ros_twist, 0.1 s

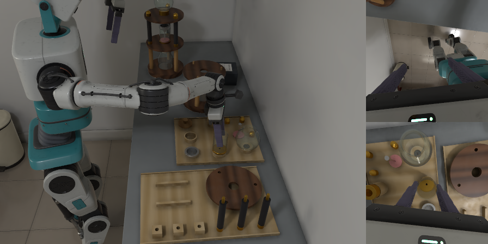R 597 -278 95, 15 -8 -99, -49 -87 -1, 57. L 285 250 345, -26 0 -97, 0 -100 0, 128. Base. Camera 143 -1185 984, 24 74 -63, 95 -31 0

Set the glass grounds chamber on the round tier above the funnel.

right_twist: {linear: {x: 0.001, y: 0.002, z: 0.153}, angular: {x: 0.00, y: 0.00, z: 0.00}}
right_gripper: {position: 0.049}
left_twist: {linear: {x: 0.000, y: 0.000, z: 0.000}, angular: {x: 0.00, y: 0.00, z: 0.00}}
left_gripper: {position: 0.128}
cmd_vel: {linear: {x: 0.000, y: 0.000}, angular: {z: 0.00}}
